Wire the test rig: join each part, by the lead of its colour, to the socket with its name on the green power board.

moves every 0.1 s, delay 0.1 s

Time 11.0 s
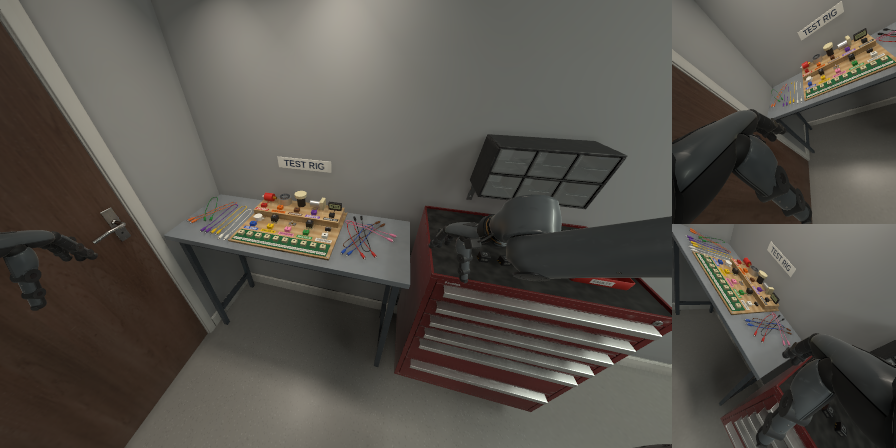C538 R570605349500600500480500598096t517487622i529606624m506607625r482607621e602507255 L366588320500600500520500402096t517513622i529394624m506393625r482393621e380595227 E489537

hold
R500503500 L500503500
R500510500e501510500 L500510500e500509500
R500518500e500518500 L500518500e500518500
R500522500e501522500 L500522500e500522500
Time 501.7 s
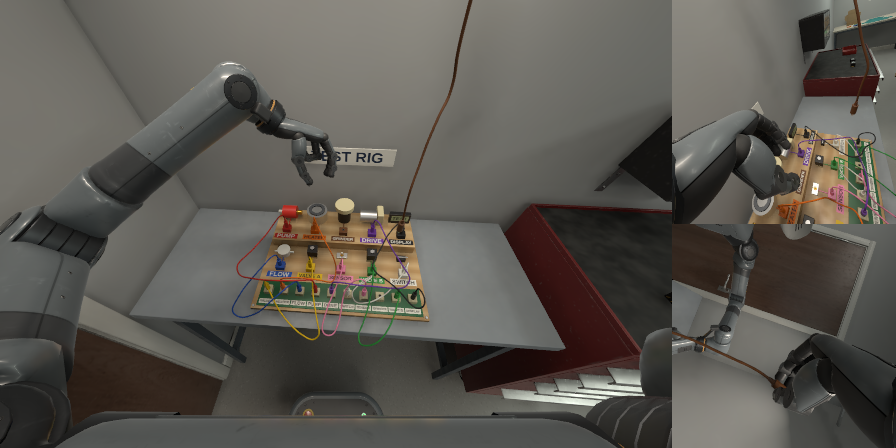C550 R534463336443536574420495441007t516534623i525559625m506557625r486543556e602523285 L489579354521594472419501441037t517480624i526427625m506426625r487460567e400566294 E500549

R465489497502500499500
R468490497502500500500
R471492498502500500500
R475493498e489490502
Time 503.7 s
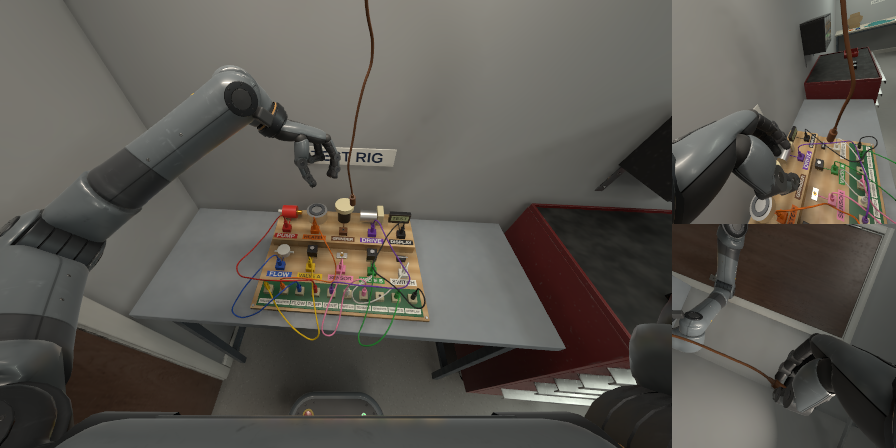C550 R504454334445534576419500441007t516534623i525559625m506557625r486543556e587512291 L492579351525593475421505439037t517480624i526427625m506426625r487460567e399567292 E500549

L523501475506496492500
L515500484504497494500
hold
hold
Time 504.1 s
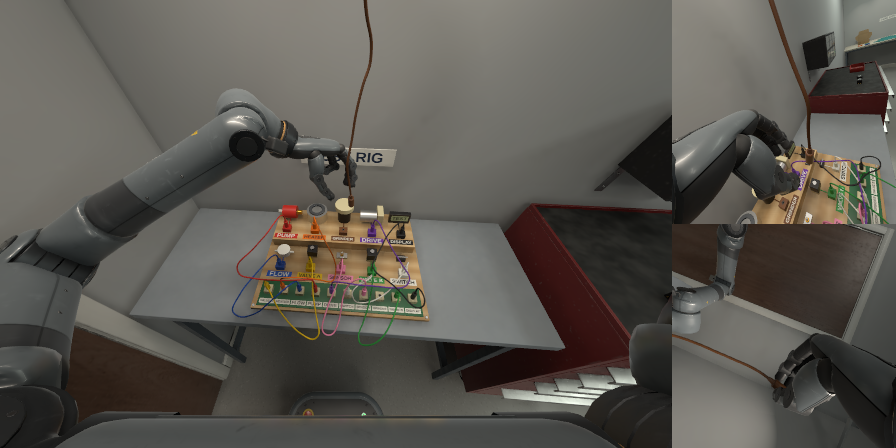C550 R504454334445533576419500441007t516534623i525559625m506557625r486543556e587512292 L500580343535592484425517436037t517480624i526427625m506426625r487460567e396572288 E500549

hold
hold
hold
hold
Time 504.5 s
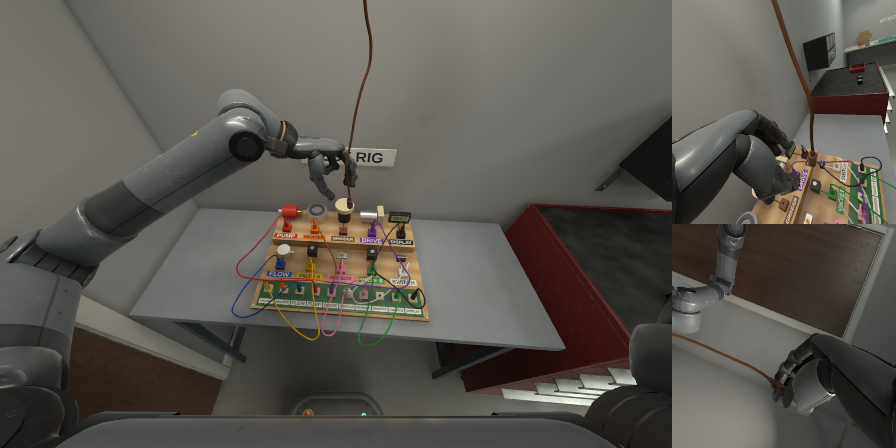C550 R504454334445534576419500441007t516534623i525559625m506557625r486543556e587512291 L500580343536592483425517436037t517480624i526427625m506426625r487460567e396572288 E500549

hold
hold
hold
hold
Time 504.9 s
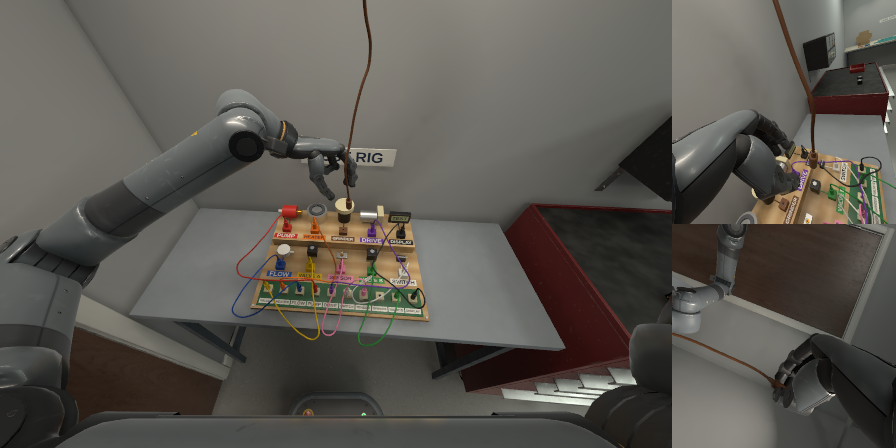C550 R504454334445533576419500441007t516534623i525559625m506557625r486543556e587512291 L500580343536592483425517436037t517480624i526427625m506426625r487460567e396572288 E500549

L501501495501501503500
L501501491501502505500
L501501490501502505500
L501502491501501505500
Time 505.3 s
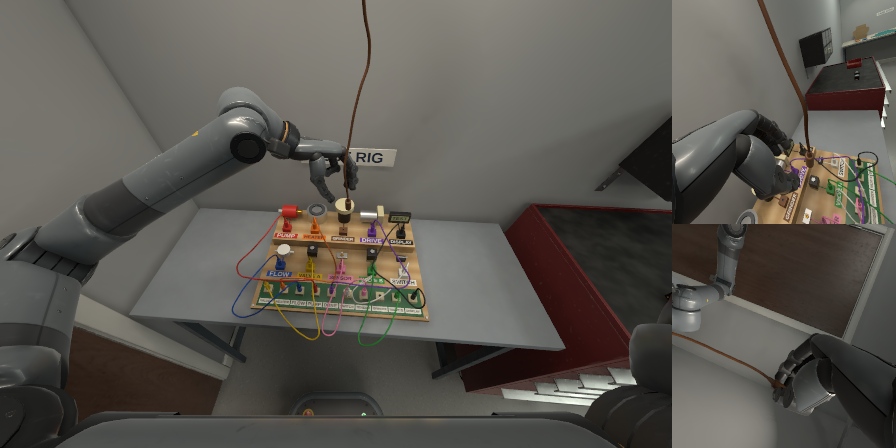C550 R504454334445533576419500441007t516534623i525559625m506557625r486543556e587512291 L500580341531594484423515438037t517480624i526427625m506426625r487460567e396571288 E500549

L501501495
hold
hold
hold
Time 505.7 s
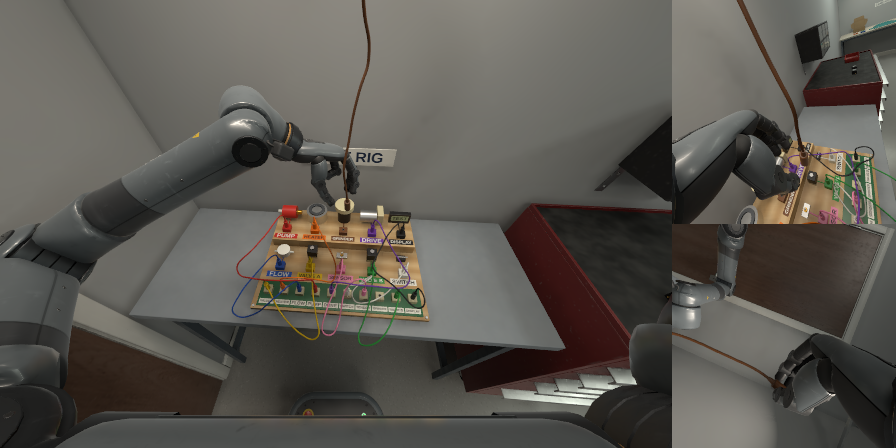C550 R504454334445533576419500441007t516534623i525559625m506557625r486543556e587512291 L501580339528595484422512438037t517480624i526427625m506426625r487460567e396570289 E500549

hold
hold
Ri499492497m500494497
hold
L501500497t500495500i500505500m500504500
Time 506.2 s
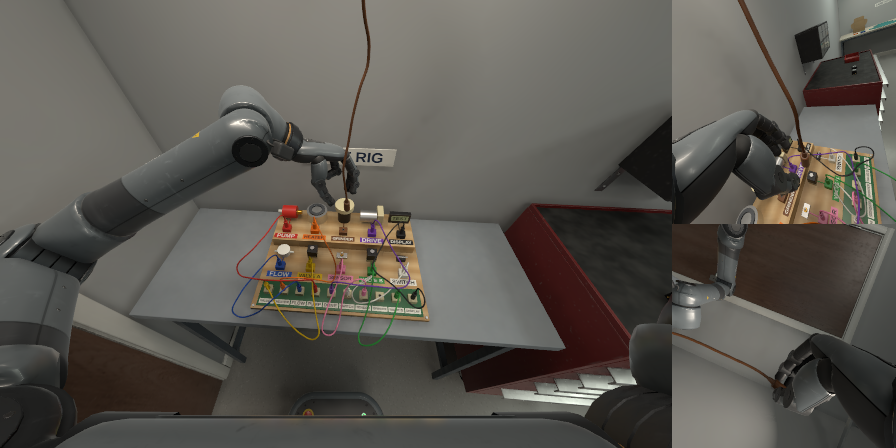C550 R504454334445533576419500441007t516534623i525559625m506557625r486543556e587512291 L501580339528595484422512438037t517480624i526427625m506426625r487460567e396570289 E500549

L504501488498501502500t500494500i499506500m500505500
L507501483496501502500m500505500
L508500485498501501500t500495500i499506500m500505500
L506500490t500496500i499506500m500505500
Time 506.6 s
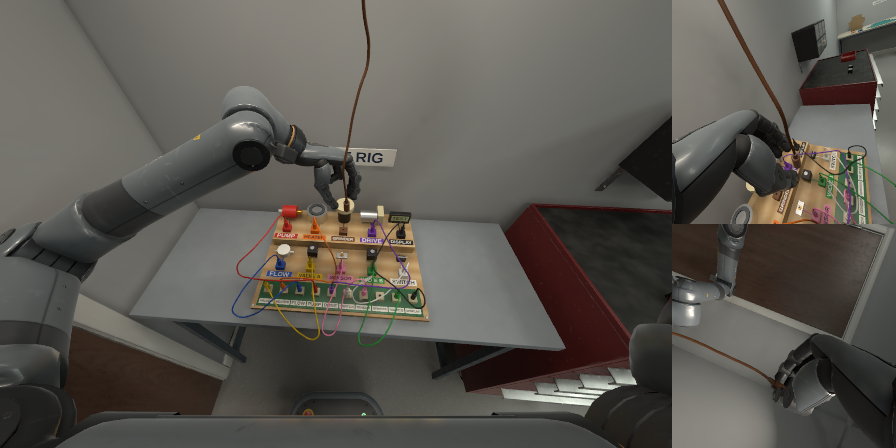C550 R504454334445534576419500441007t516534623i525558624m506557625r486543556e587512291 L502581335526595481422509439027t517474624i525432625m506431625r487460567e396570289 E500549

L502500495t500496500i499506500m500505500
Lt500496500i499506500m500505500
Lt500495500i499506500m500505500
L499500499t500495500i499506500m500505500
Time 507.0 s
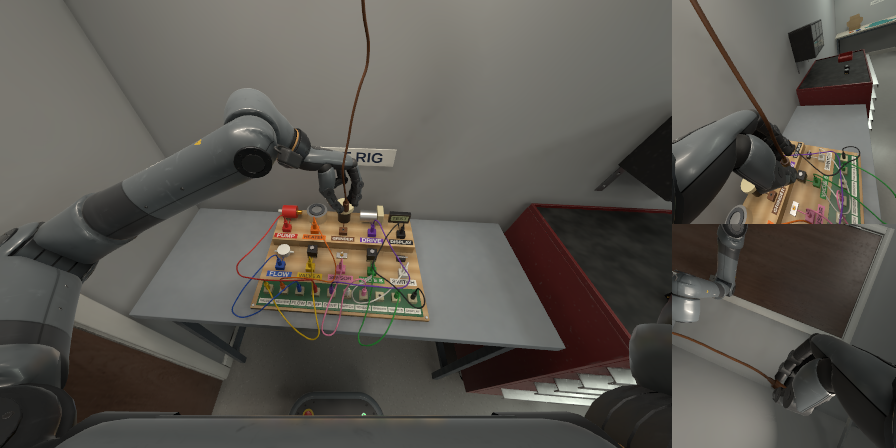C550 R504454334445533576419500441007t516534623i525558624m506557625r486543556e587512291 L504581332525595481421509439016t517470624i525439625m506437625r487460567e396570289 E500549

Lt500495500i499507500m500505500
Lt500495500i499506500m500505500
Lt500500499i500502499m500506500
Lt500494498i500505498m500502499
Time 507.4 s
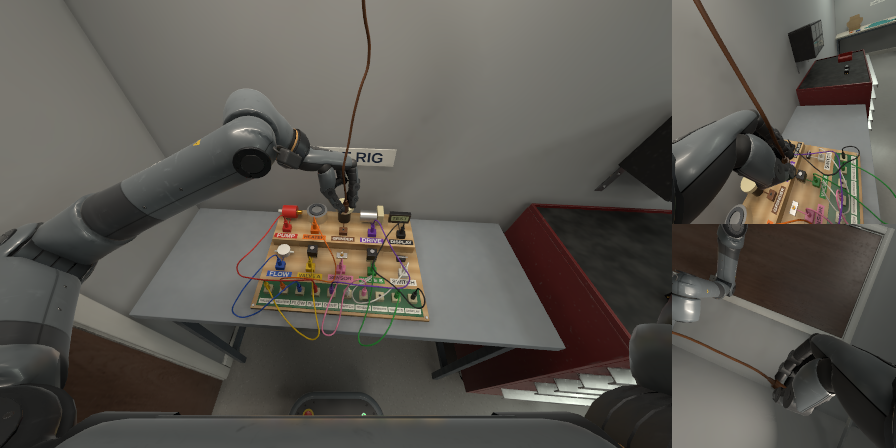C550 R504454334445533576419500441007t516534623i525558624m506557625r486543556e587512291 L503581332525595481421509439007t517467624i524444626m506442625r487460567e396570289 E500549

Lt501487496i499508497m500503497r500499498
Lt502483495i499509497m500504497r500500497
Lt502486496i499508497
Lt502488496r500500497
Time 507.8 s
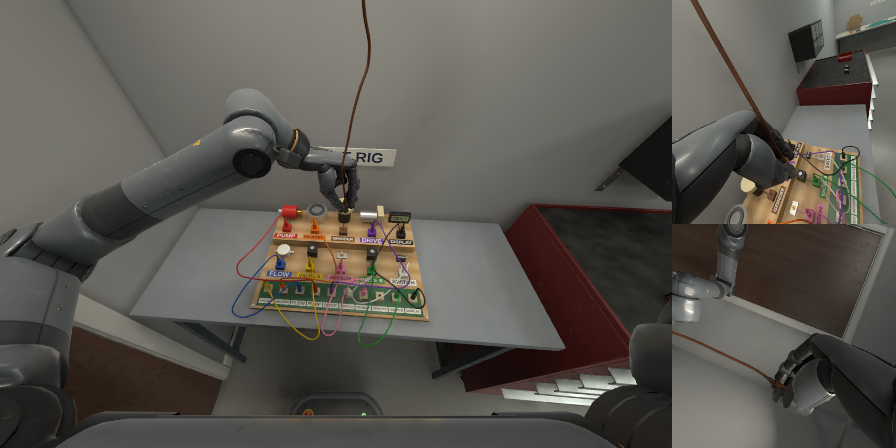C550 R504454334445533576419500441007t516534623i525558624m506557625r486543556e587512291 L503581332525595481421509439004t516465624i524446625m506443625r487460565e396570289 E500549

L500499500r500500497
R502503499499501499500 L498497501t502488496r500500497
R506506498497502499500 L494493503500501500500
R511512496493503498500 L489487506502502499500t502487496m500506497r500500497
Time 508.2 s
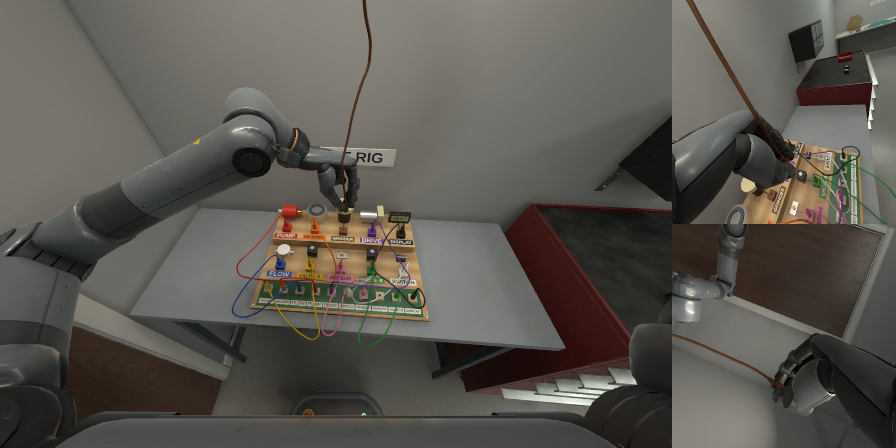C550 R504454334445534576419500441007t516534623i525558624m506557625r486543556e587512291 L503581332525595481421509439004t516465623i524446625m506443625r487460562e396570289 E500549

R517519494490504497500 L485480509503502498500i499508497
R521525492487505496500 L481474511504503498500r500499497
R524529491485507495500e522508488 L477470512506503498500t502486496
R525531491484508495500e522507486 L476468510507502497500i499509497
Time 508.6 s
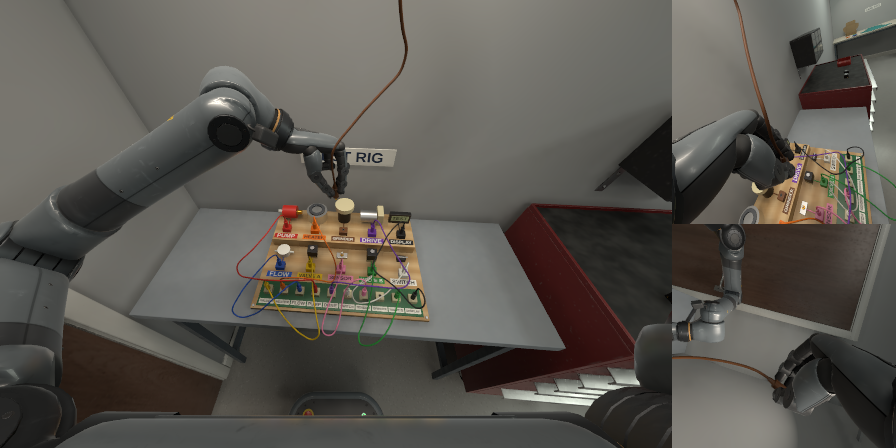C550 R510462332450544575416496446007t516534623i525558624m506557625r486543556e593515289 L498574335527595483420512442004t516465623i524446625m506443624r487460559e394567288 E500549

R524532492483508495500e520508486 L476468509507502497500m500507497r500499499
R523532493483507494500 L477467508508502497500
R521531494483507494500 L478468508509501497500t503485495r500498499
R519531496483508494500 L480469507509500496500e491491491
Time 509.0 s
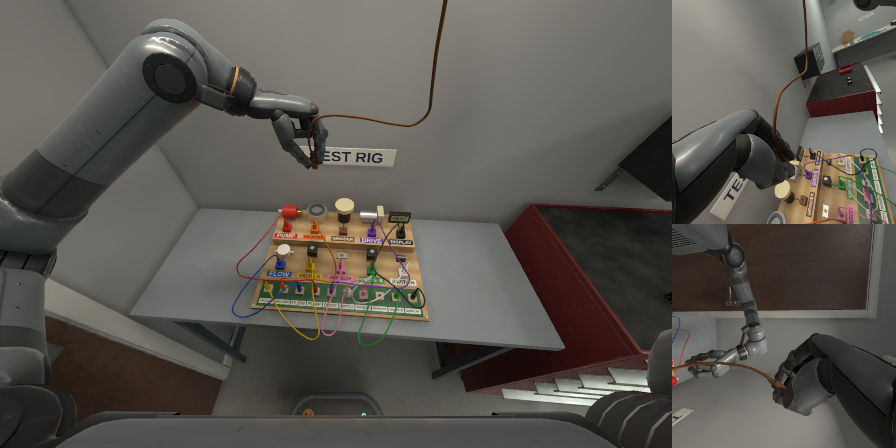C550 R522478328464567565409491459007t516534623i525558624m506557625r486543556e602519283 L486558341531595494418523447004t516465624i524446625m506443625r487458557e390563285 E500549

R517532497483508493500 L482468507509500496500t503484495
R515532497484508493500 L484468506510501496500
R513532499484508494500 L486468506510500496500i499510496
R510531501484508494500e507503493 L489469505509500496500
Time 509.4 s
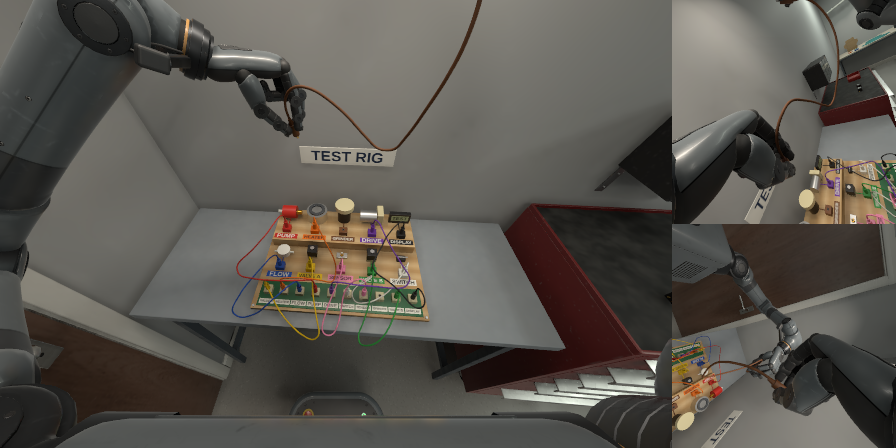C550 R530493326478584549404491473007t516534623i525558624m506557625r486543556e607522279 L478544344537593508420536452004t517464624i524446625m506443625r486457556e387560281 E500549

R508532502484509494500 L491468505510500496500
R506533503484509494500 L493468505511500496500
R503534505484509494500 L496468504511500496500
R501534507485510495500 L499467503510500496500
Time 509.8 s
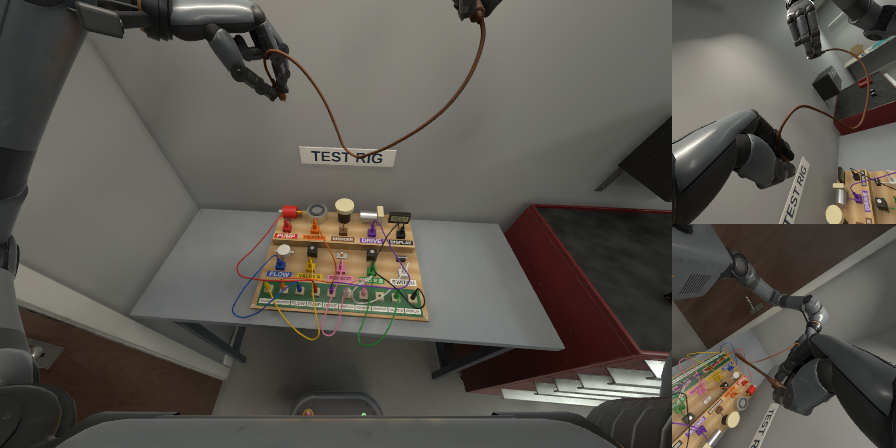C550 R534508326491595529401495488007t516534623i525558624m506557625r486543556e610524277 L474530347542588522422547458004t517464624i524446625m506443625r486457556e386558282 E500549

R498536508486511496500 L501466503511501495500
R496537509486512497500 L505465502512501495500
R494538509487513498500e502506500 L508465501512501495500
R491539510488514500500 L511465500512501495500
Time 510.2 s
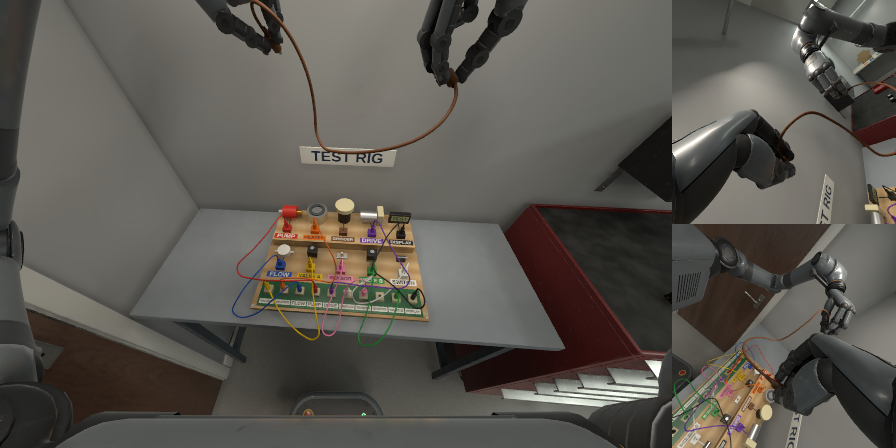C550 R535522328500599510400500503007t516534623i525558624m506557625r486543556e610527278 L475517348547581534425557467004t517464624i524446625m506443625r486457556e389556284 E500549

R489539512489515501500 L514464499512501495500
R487540513490516502500 L517464499512501495500
R485540513491516502500 L520465499511501495500
R483540514492516503500 L522465498512501495500
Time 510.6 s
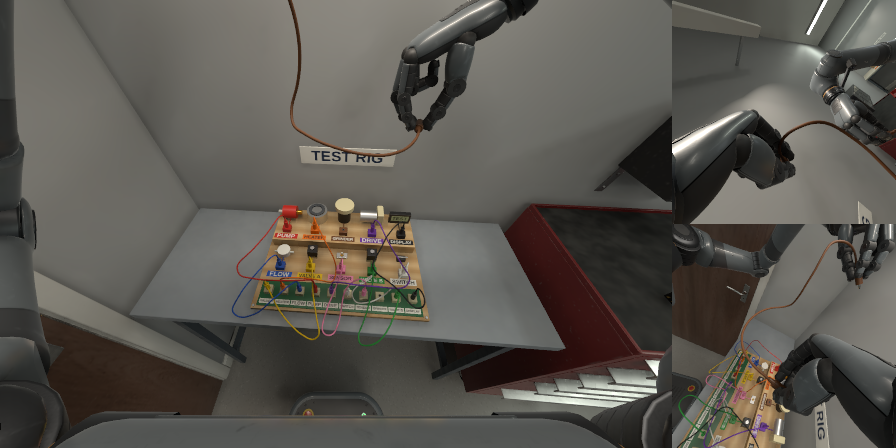C550 R530539333500600492403502524007t516534623i525558624m506557625r486543556e611531278 L480501349553571547429567479004t517464624i524446625m506443625r486457556e393552290 E500549

R482539515493517504500e501509502 L523466497512501496500e513486511
R481538515494517505500 L523466497512501496500
R480536515495517506500 L524467497512501495500
R481534514496516506500 L523470497511501495500
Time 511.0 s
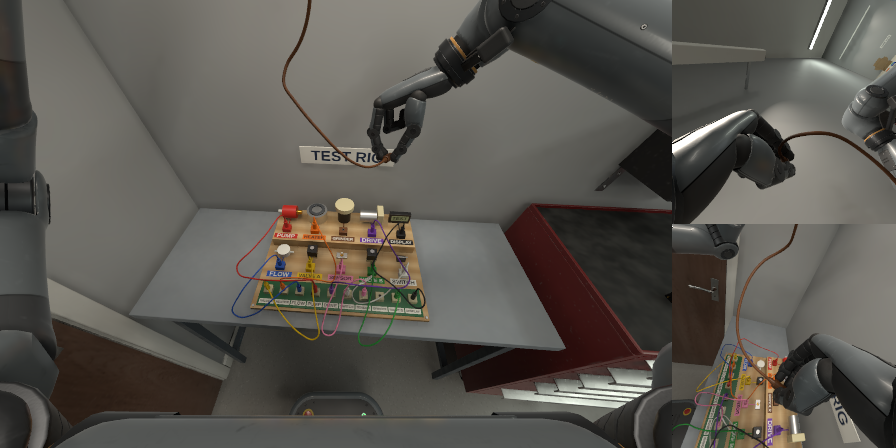C550 R521558339490597479414502550007t516534623i525558624m506557625r486543556e611536280 L491483348559556558434575494004t517464624i524446625m506443625r486457556e400545295 E500549

R484530512496514505500 L521475498509501496500
R488521509497510503500 L516481499506501497500
R491514506499507502500 L510487498505500498500
R495507503500504502500 L504493498503500499500
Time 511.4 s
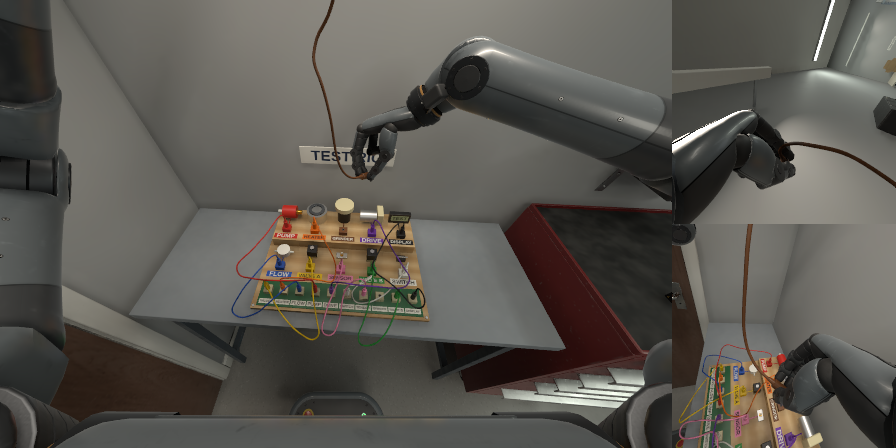C550 R514571344479595476425501567007t516534623i525558624m506557625r486543556e610540283 L500471348563545564438578505004t517464624i524446625m506443625r486457556e407541299 E500549

R498502500
hold
R500500500
Rt502511497i500494498
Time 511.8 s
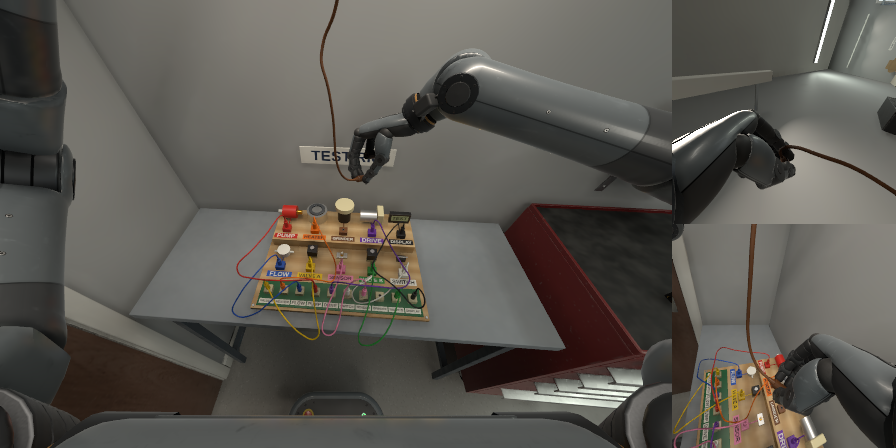C550 R513573345476594476428499569007t516534623i525558624m506557625r486543556e610541283 L501470348563543565439579508004t517464624i524446625m506443625r486457556e408540300 E500549

Rt501505499i500497499m500498499
Rt500499500i500501500m500501500 L500500500
hold
Rt500499500i500502500m500502500
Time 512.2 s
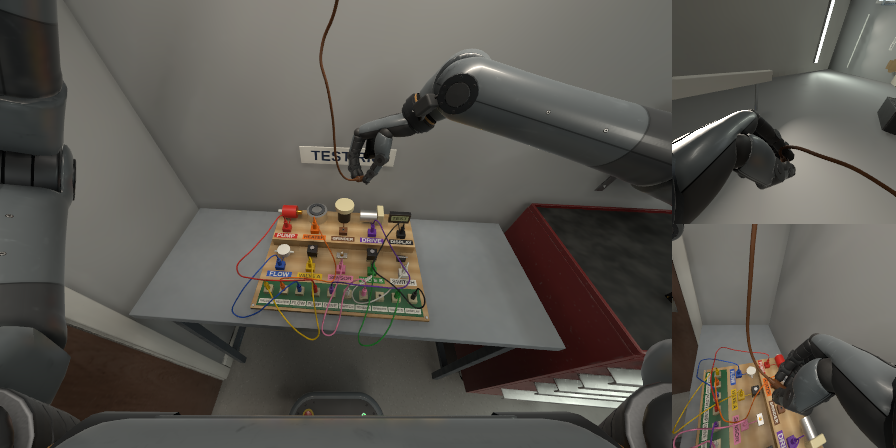C550 R513573345476594476428499569009t516533624i525559624m506558625r486543556e610541283 L501470348563543565439579507004t517464624i524446625m506443625r486457556e408540300 E500549

Rt500497500i500504500m500505500r500499502
Rt500491500i501509500m500511500r500498506
Rt500488500i501513500m500514500r500497506
Rr500498507
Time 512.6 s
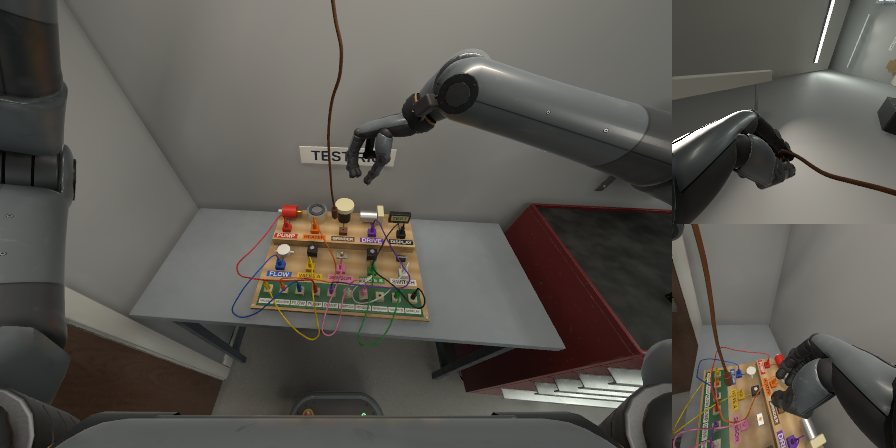C550 R513573345476594476428499569021t516528623i525565624m506566625r487541560e610541283 L501470348563543565439579507004t517464624i524446625m506443625r486457556e408540300 E500549

Rr500499505
hold
Rr500500502
hold
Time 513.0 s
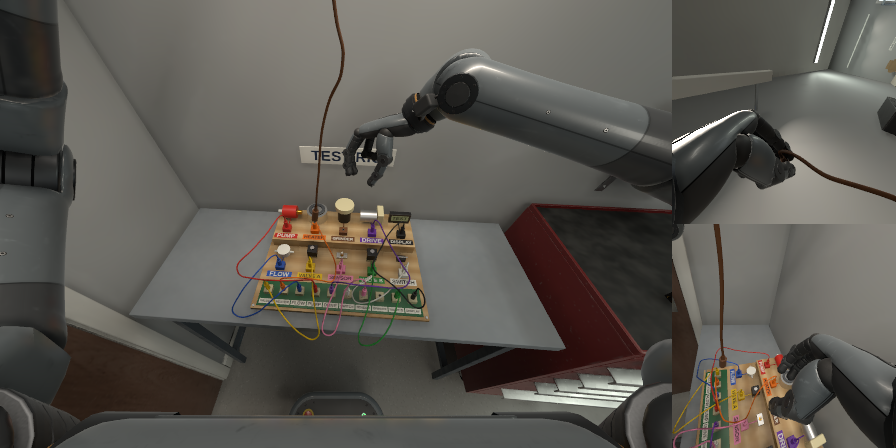C550 R513573345476594476428499569036t516521623i526573624m506574625r487540565e610541283 L501470348563543565439579507004t517464624i524446625m506443625r486457556e408540300 E500549

hold
hold
hold
hold
